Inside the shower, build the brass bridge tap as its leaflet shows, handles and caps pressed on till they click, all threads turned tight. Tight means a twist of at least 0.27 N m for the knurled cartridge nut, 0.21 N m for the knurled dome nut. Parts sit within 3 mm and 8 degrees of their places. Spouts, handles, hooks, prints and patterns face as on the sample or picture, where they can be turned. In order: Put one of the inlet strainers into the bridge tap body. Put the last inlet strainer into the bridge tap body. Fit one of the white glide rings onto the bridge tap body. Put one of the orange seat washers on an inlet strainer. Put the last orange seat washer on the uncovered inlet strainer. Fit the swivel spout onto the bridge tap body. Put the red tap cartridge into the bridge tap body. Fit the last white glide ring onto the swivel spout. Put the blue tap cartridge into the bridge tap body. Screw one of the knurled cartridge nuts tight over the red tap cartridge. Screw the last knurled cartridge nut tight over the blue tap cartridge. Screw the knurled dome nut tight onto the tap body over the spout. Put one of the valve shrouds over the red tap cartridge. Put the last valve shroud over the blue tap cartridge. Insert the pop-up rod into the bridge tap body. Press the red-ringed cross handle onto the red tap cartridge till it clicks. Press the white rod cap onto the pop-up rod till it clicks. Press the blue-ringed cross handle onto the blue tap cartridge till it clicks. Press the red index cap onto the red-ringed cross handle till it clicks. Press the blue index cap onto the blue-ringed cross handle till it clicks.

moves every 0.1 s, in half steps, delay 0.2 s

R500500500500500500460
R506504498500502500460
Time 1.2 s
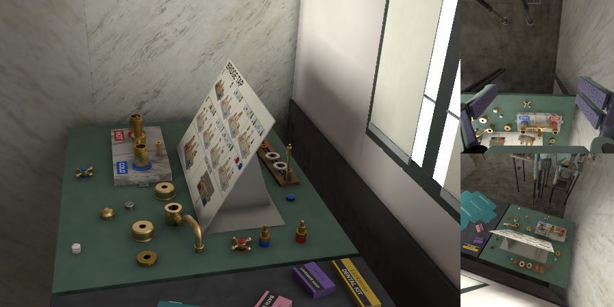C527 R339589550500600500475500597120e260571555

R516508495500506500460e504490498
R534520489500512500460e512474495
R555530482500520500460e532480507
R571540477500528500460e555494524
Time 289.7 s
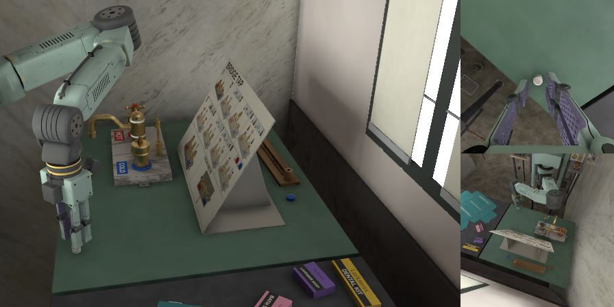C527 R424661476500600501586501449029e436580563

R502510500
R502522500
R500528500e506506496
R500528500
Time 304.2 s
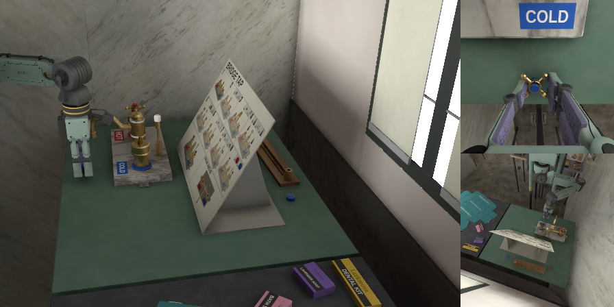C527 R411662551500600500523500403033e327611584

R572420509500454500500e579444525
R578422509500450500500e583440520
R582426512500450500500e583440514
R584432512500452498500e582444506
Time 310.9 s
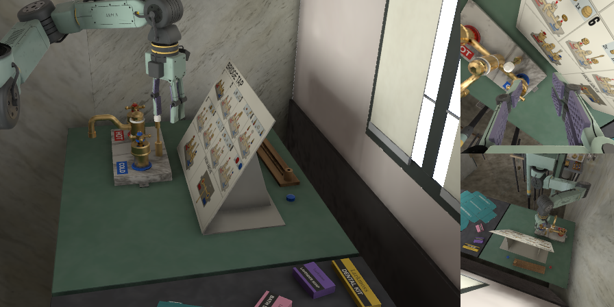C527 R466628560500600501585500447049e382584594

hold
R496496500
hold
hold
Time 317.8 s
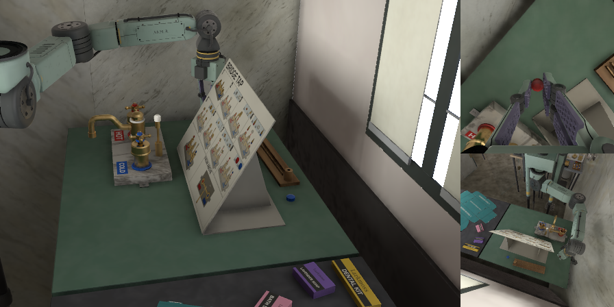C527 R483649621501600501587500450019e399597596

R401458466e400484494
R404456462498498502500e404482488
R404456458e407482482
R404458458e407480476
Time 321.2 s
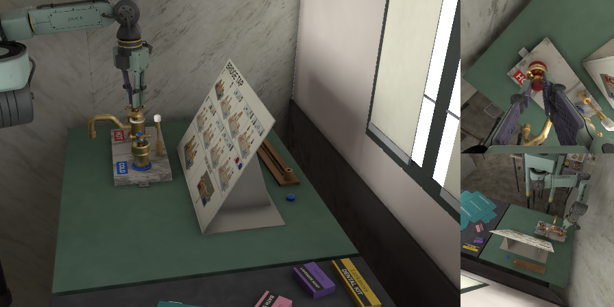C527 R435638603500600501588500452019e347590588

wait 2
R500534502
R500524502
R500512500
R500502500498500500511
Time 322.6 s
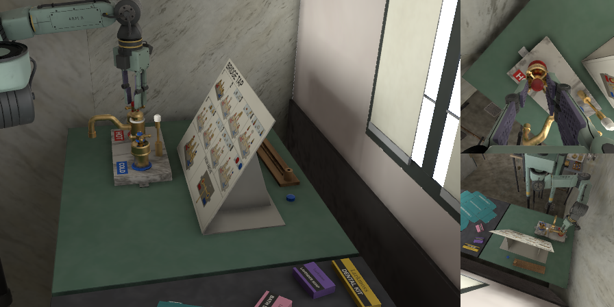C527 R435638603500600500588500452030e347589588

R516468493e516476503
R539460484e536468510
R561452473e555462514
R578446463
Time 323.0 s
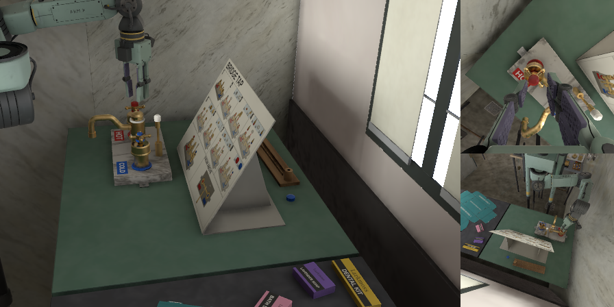C527 R438632602500600500588500453033e349586588

R584444460
R590444456e588460512
R590444456500502500500e590458506
R588442458e590460500
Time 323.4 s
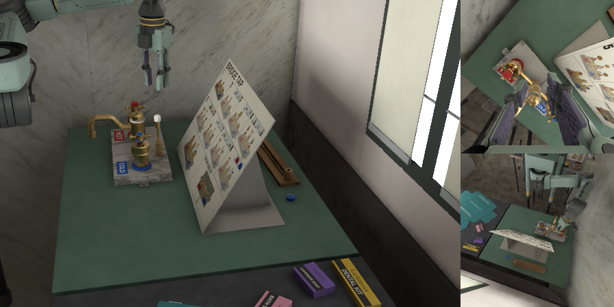C527 R454620594500600500588500452033e364578591

R588442458e590462494
R588444458e591464488
R590444456e595466482
R592448458e595468476
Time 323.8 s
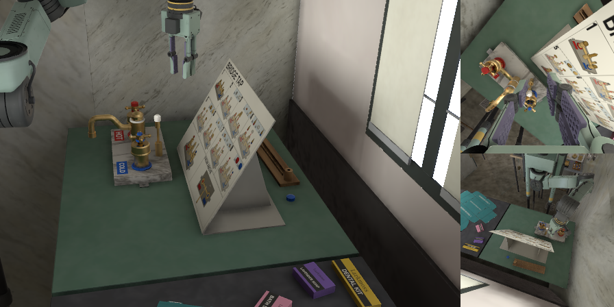C527 R473608585499600500588501452033e383570591

R594454458500502498500e597472470
R596462458e600480466
R602470456e604486461
R604484455e602494456
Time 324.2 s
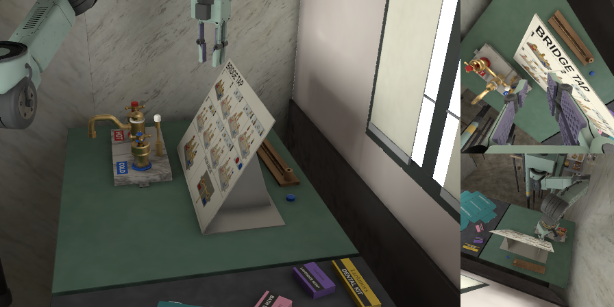C527 R492597576499600500587500451033e404563586

R604500453e600502452
R600520452e594512452
R594538450e586520454
R582556446502502498500
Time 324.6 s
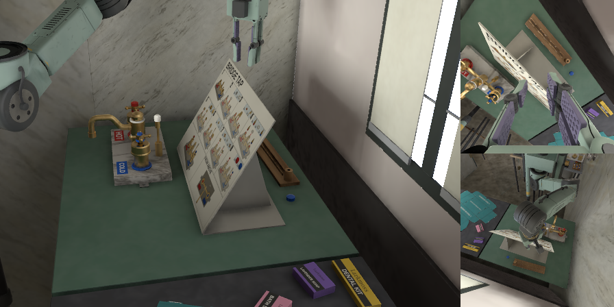C527 R514595566499600500587500451033e426561577

R568570445
R554584444
R544592444e537540488
R535596443e528538491
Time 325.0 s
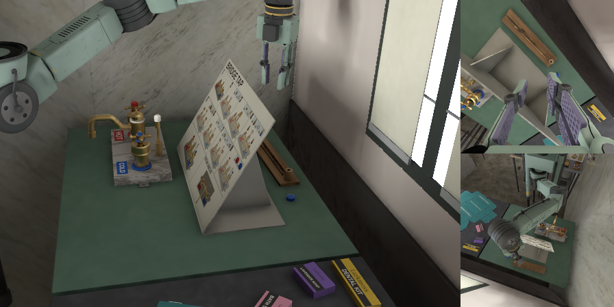C527 R530606555499600501587501450033e442567568

R526596445e524540495
R520598447e522544497
R518600447498502500500e522546495
R514600449e520546493
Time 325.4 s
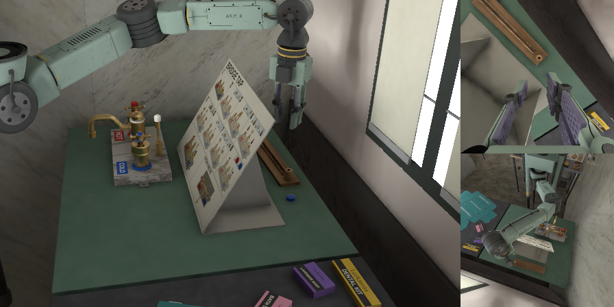C527 R537626543500600501587501450033e449575565

R510596452e518544493
R505578466500500498500
R503562476
R503542488
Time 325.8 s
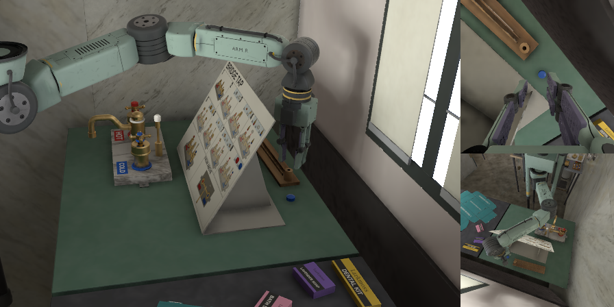C527 R539647533499600500586501450033e454585564

R502528496
R500514500
hold
hold
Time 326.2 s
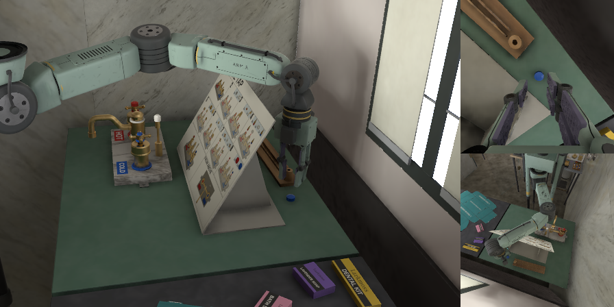C527 R540655530500600500586500449033e456590563

R500500500
Re500490498
Re500466492
Re501444484
Re499434478
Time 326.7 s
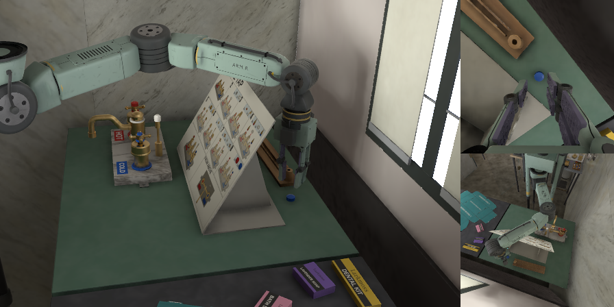C527 R540655530500600500586500449033e456590563

Re501436472
Re503438466
Re502442464
Re504446460
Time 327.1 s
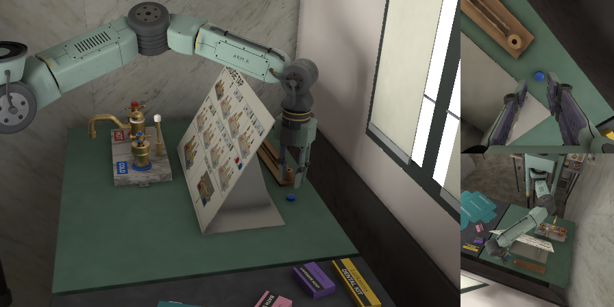C527 R540655530500600500586500449033e456577559

Re504450458
R500500500e504456456
Re506458452
Re506464452
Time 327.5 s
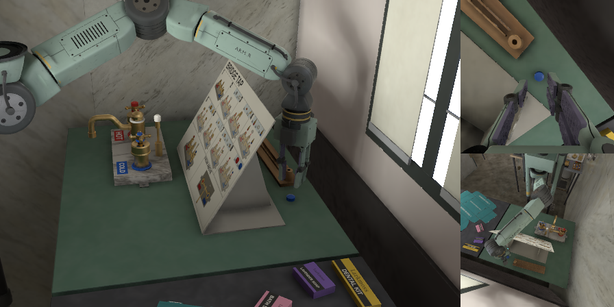C527 R540655530500600500586500450033e456566551

R500498500e504474462
Re503488480
hold
hold
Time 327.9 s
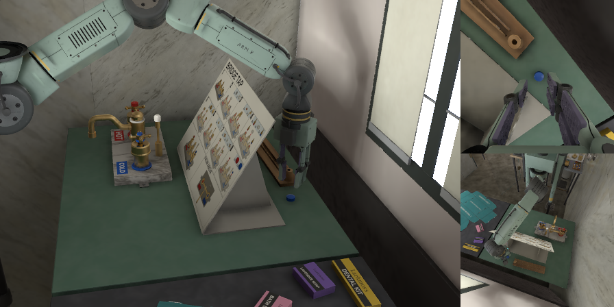C527 R540655530500600500586500449033e457559542

hold
R500508500
R502516498e504514510
R502526498e507526516
R502532498e507530518
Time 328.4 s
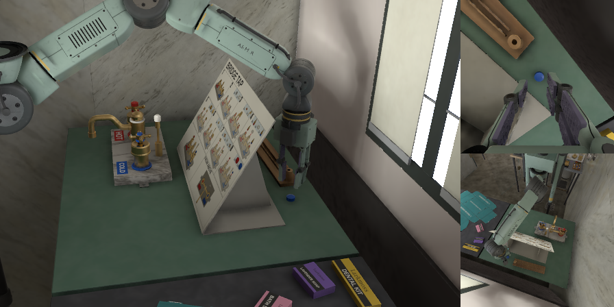C527 R540656530500600500586500449033e457558541

R502530498e507528516
R502520496e505518512
hold
hold
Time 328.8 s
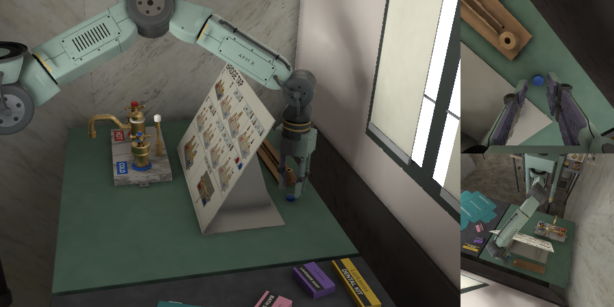C527 R540662530500600500586500449033e459564545

R500500500
hold
R500502500
R500510500
R500518500e504518510
R500524500e503522512
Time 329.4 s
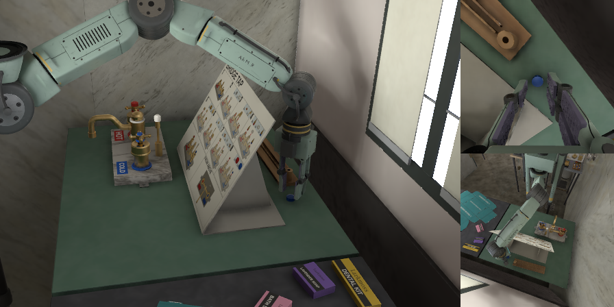C527 R540663530500600500586500449033e459565545

R502522500e504520510
Re504512506
R500504500
hold
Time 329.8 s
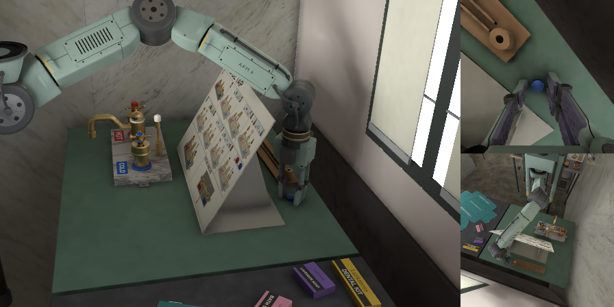C527 R540667530500600500586500449033e460569547

R500500500500500500476
R500500500
hold
hold
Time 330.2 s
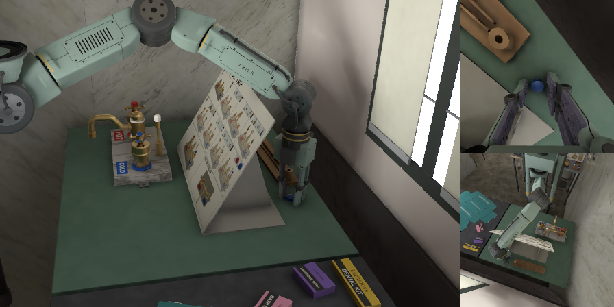C527 R540667530500600500586500449031e460569548

hold
hold
hold
hold
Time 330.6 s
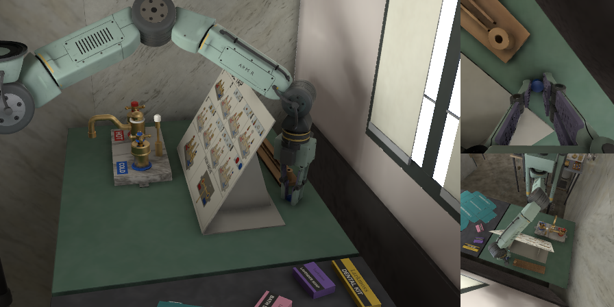C527 R540667530500600500586500449019e460569548

hold
hold
R500490500
R500476500e496496506
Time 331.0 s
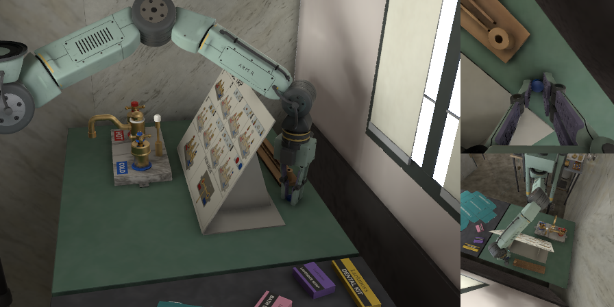C527 R540667530500600500586500449018e460569548

R500464500e491496512
R500460500e489498516
R500456500e489500518
R500456500e491500516
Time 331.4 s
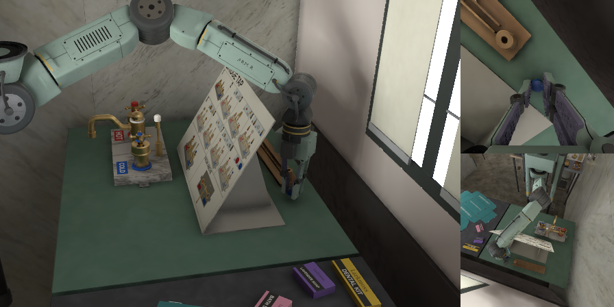C527 R540662530500600500586500450018e458569549

R500462500e493500512
R500472500e496500508
R500486500
hold
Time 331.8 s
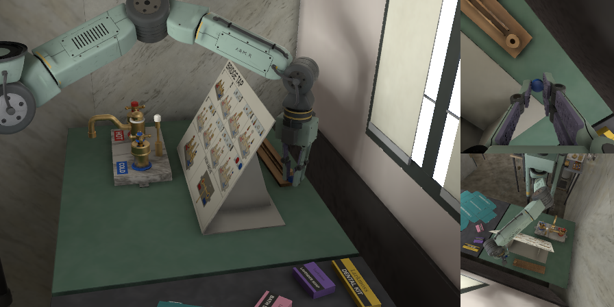C527 R540654530500600500586500449018e456568552

R500500500
hold
R500498500
R500488500
R500474504e496500508
R500450510e491502516
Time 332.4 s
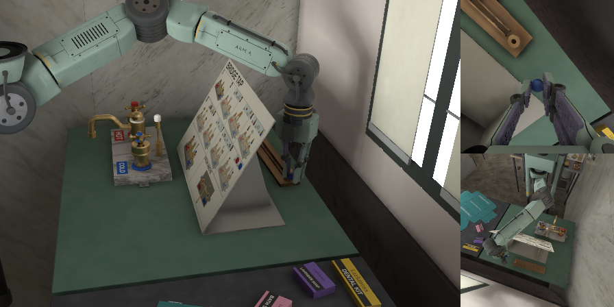C527 R540652530500600500586500449018e456568553

R497428516e487502521
R493410520e483502525
R489400524e485506525
R487398527e487506521
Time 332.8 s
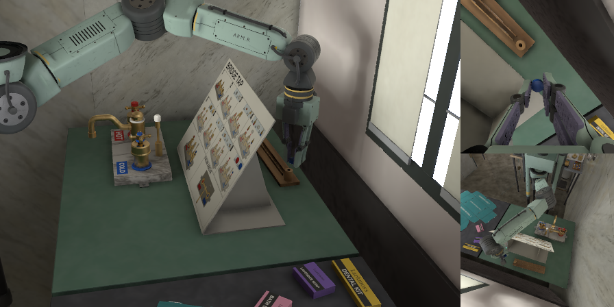C527 R540640532500600500586500449018e454568556

R483394529500498502500e487504517
R475396529
R469400527
R457406528
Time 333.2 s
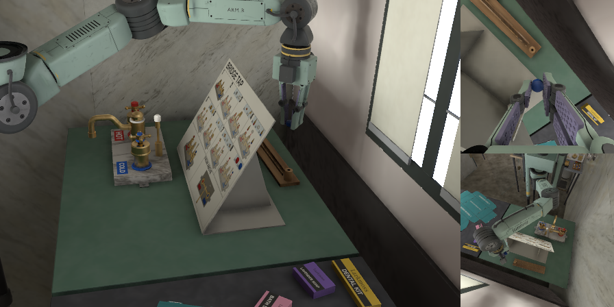C527 R537618538500600500587500450018e450568561

R445412528e459470522
R427432527e444478538
R413450522500498502500e428476545
R399474520e416482554
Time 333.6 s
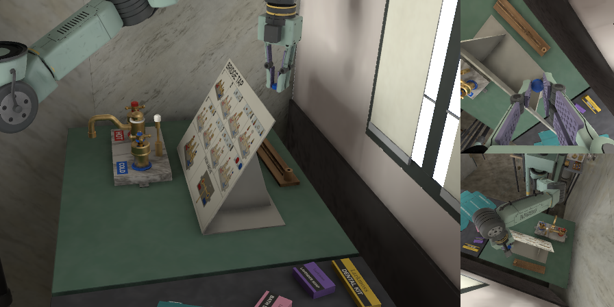C527 R527599543500600500587500450018e443562564

R393496517e415510562
R395518515e417526562
R395532515e411526558
R397540514498498502500e410520548
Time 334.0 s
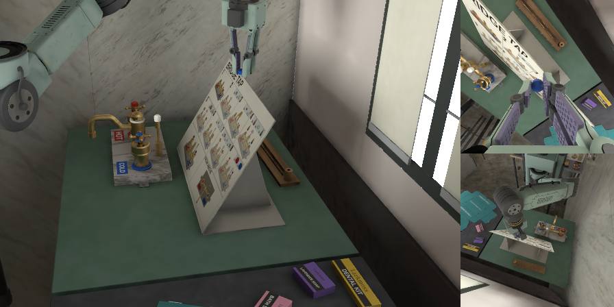C527 R506595548501600501587500451018e427559575

R399548512e410524542
R403556512e410530538
R407560514e413534532
R407564514e411538528
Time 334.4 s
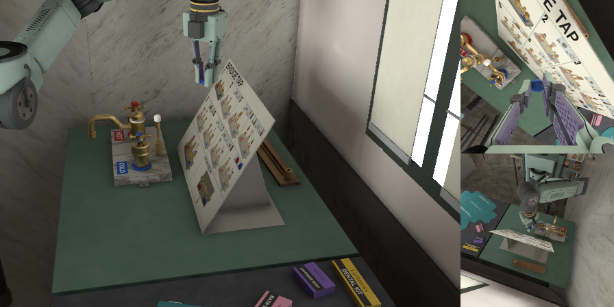C527 R485603551501600501588500452018e408564586

R407566512500498502500e405528518
R409564512e403524510
R411562512e404530506
R415562512e410540504
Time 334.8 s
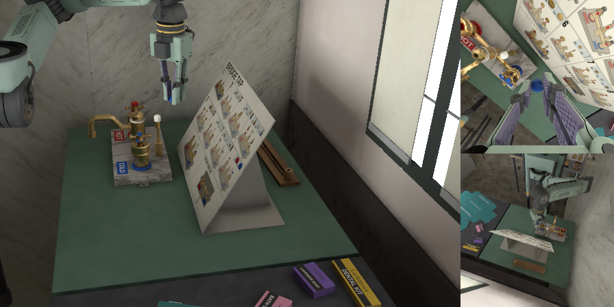C527 R466616554500600501588500452018e388571592

R425560511e420542500
R448552506e444532498
R468544505
R486532501
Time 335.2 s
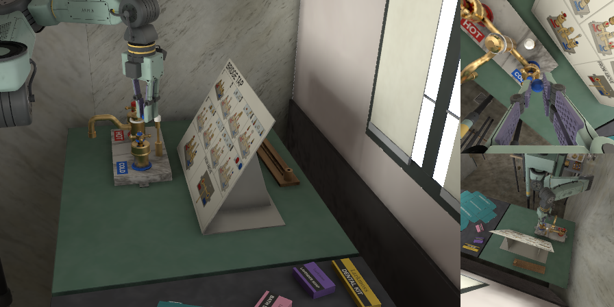C527 R449629556500600501588500452018e369578593

R494524502
R500512500
hold
hold
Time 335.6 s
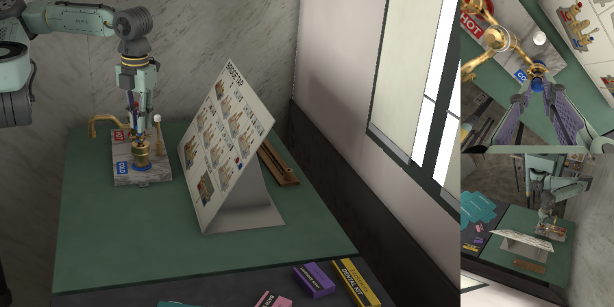C527 R446635557500600501588501452018e364583593

hold
R500506500
R498512500
R498516498
R498516498
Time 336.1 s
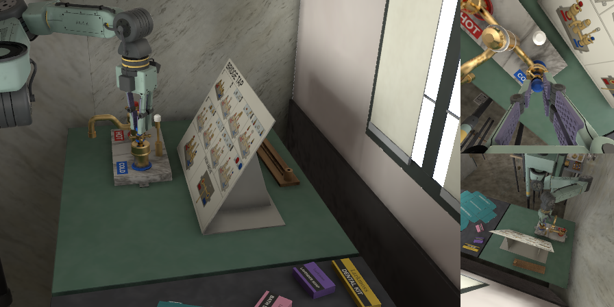C527 R446636557500600501588501452018e364583593

R500510500
hold
hold
R500510500
R500518500
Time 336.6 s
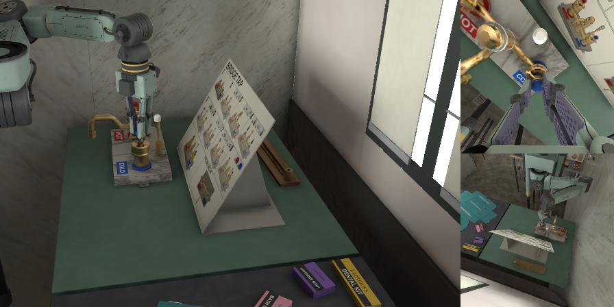C527 R446638556500600501588500452018e364585593

R500524500
R500530500e498508502
R500532500
hold
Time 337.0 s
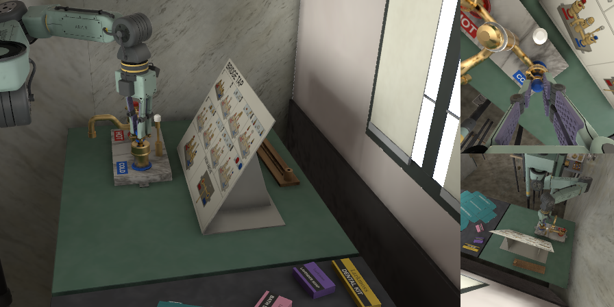C527 R446639556501600501588500452018e364585593

hold
R500522500
R500516500
R500508500
R500502500498500502511
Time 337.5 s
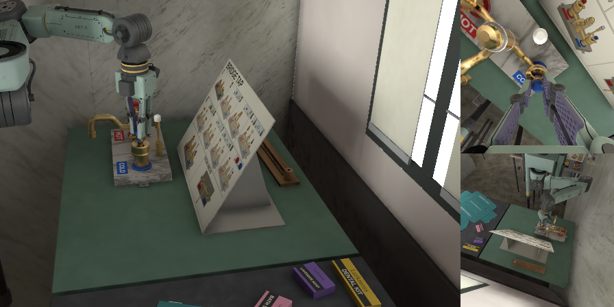C527 R446639557500600501588500452018e364585593

R500500500
R500500500500500500500
hold
hold
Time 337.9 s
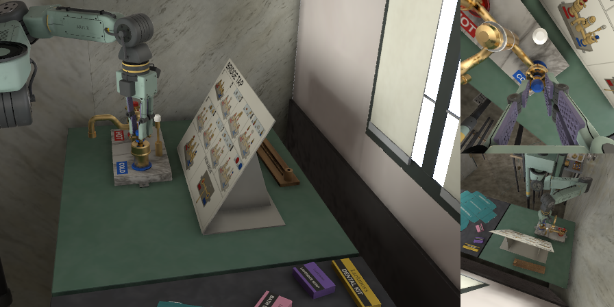C527 R446639557499600500588500452029e364585593

hold
R500490500
R500478500500500500540
R500462500500500500540e500476494
R500444500500500500540e500468492
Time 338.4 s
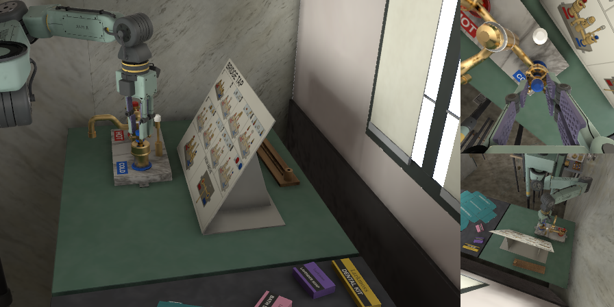C527 R446638557500600500588500452030e364585593

R500426500500500500540e502462490
R500418500500500500535e504462490
R500422500e506464490
R500434498e506470492
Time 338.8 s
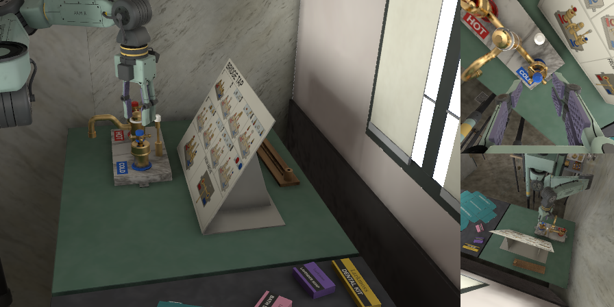C527 R446627557500600500588500452054e364579592

R500454500
R502472500
R500488500
R500496500
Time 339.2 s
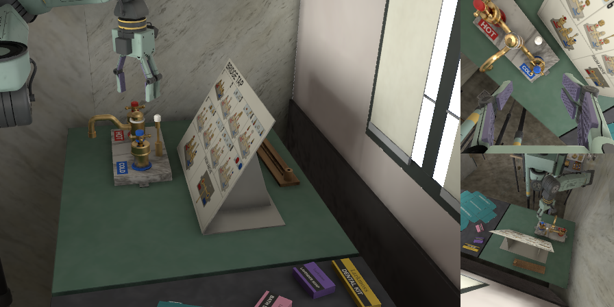C527 R446613556500600500588500452080e365573590

hold
hold
hold
hold
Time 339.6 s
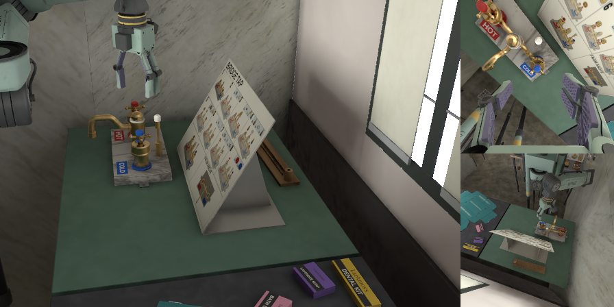C527 R446611556500600500588500452080e365572590

hold
hold
hold
hold
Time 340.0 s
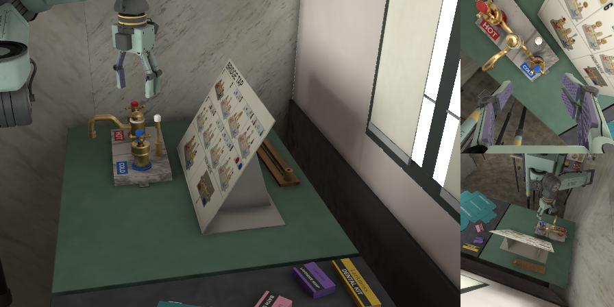C527 R446611556500600500588500452080e365572590

hold
hold
hold
hold
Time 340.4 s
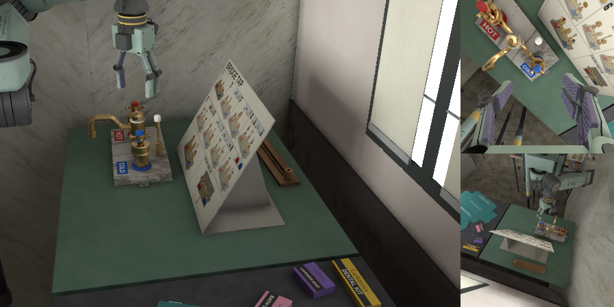C527 R446611556500600500588500452080e365572590

done
